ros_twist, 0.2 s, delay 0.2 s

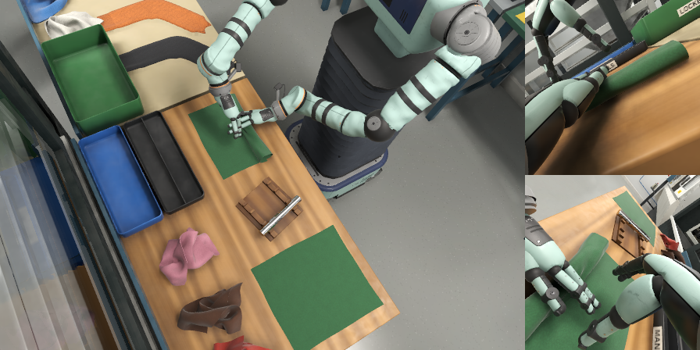R 583 -11 860, 0 0 -100, 6 100 0, 81, tips 13 -11 103, 18 89 104, 3 90 105. L 522 -28 769, 47 -27 -84, -89 -14 -44, 24, tips 47 -87 63, 22 -120 81, 4 -127 88. Base. Camera 900 562 1938, -27 -31 -91, -87 49 8

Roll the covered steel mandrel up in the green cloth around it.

right_twist: {linear: {x: 0.000, y: 0.000, z: 0.000}, angular: {x: 0.00, y: 0.00, z: 0.00}}
right_gripper: {position: 0.081}
right_thumb: {thumb_x: 0.000, thumb_y: 0.000, thumb_z: 0.000}
right_index: {index_x: 0.000, index_y: 0.000, index_z: 0.000}
right_middle: {middle_x: 0.000, middle_y: 0.000, middle_z: 0.000}
left_twist: {linear: {x: 0.000, y: 0.000, z: 0.000}, angular: {x: 0.00, y: 0.00, z: 0.00}}
left_gripper: {position: 0.023}
left_thumb: {thumb_x: 0.000, thumb_y: 0.000, thumb_z: 0.000}
left_index: {index_x: 0.000, index_y: 0.000, index_z: 0.000}
left_middle: {middle_x: -0.002, middle_y: 0.000, middle_z: -0.005}
cmd_vel: {linear: {x: 0.000, y: 0.000}, angular: {z: 0.00}}
